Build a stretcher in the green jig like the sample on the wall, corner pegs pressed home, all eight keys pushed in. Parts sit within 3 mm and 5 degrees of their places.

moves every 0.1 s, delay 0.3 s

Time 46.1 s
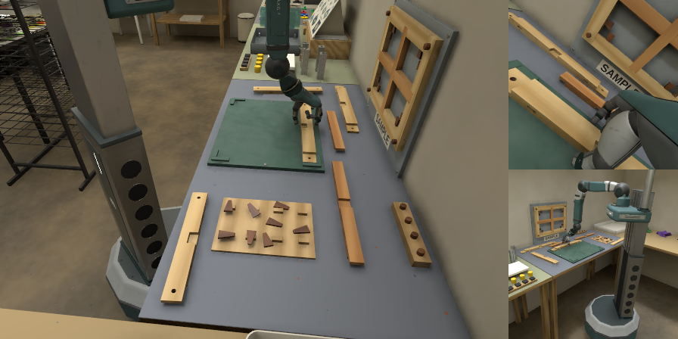C538 R547631490501600510600500491036t515512624i515582625m506543574e504492484

R545500539504499500500
R546501540505500499500
R547501540505500499500
R546501540505500500500
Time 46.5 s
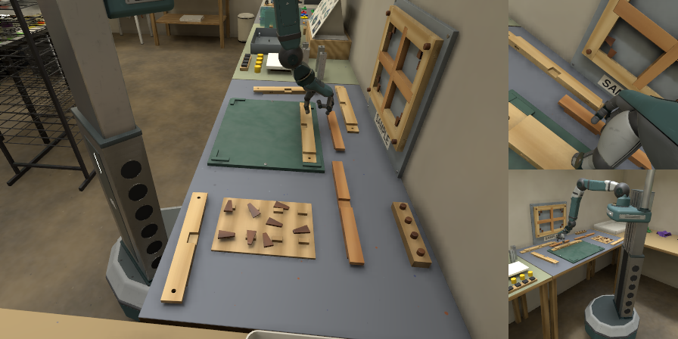C538 R560628500501599514600500492036t515512624i515582625m506543574e503491488

R545501539504500500500
R539500534504501499500
R530500525503501499500
R518500516502501499500
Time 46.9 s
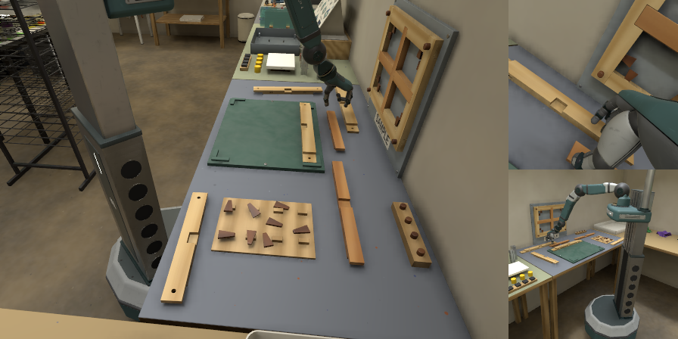C538 R583628519501598521600501492036t515512624i515582625m506543574e502506497

R508501507
hold
hold
hold
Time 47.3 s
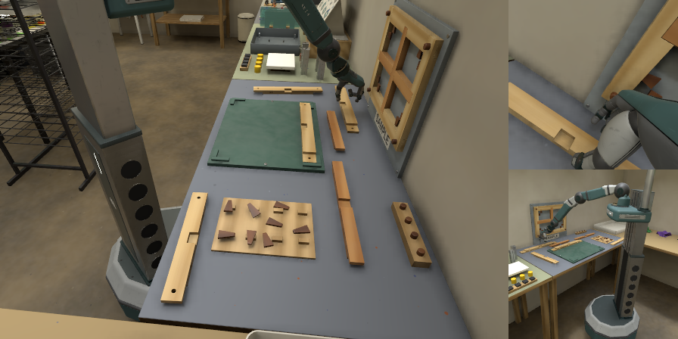C538 R592628526501597524600501491036t515512624i515582625m506543574e499517499

R499510500
R500519500
R500522500
R500518500
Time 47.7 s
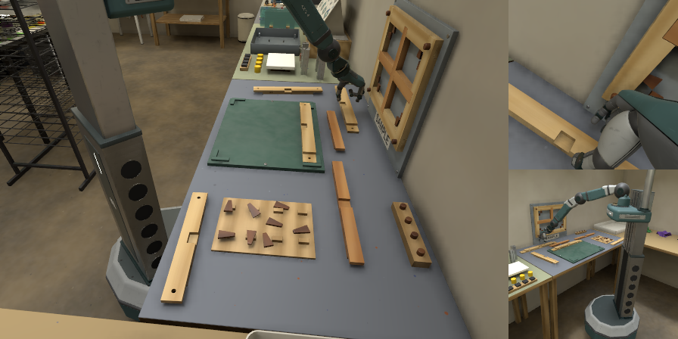C538 R592630526502597524600500491036t515512624i515582625m506543574e499519498

R500510500
R500503500
hold
hold
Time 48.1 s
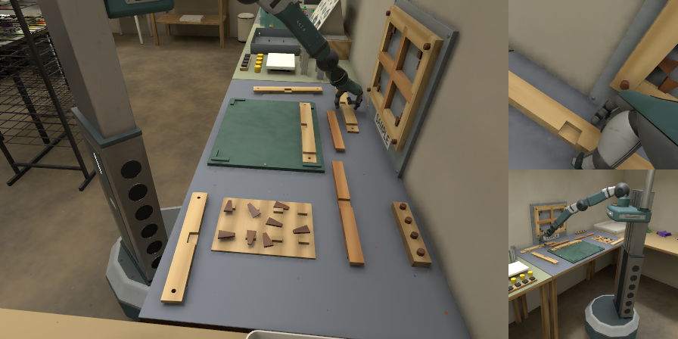C538 R591637526501597524600501491036t515512624i515582625m506543574e495530498

Rt500505500i500495500
hold
Ri500495500
R500500500500500500500t500504500i500495500
Ri500495500
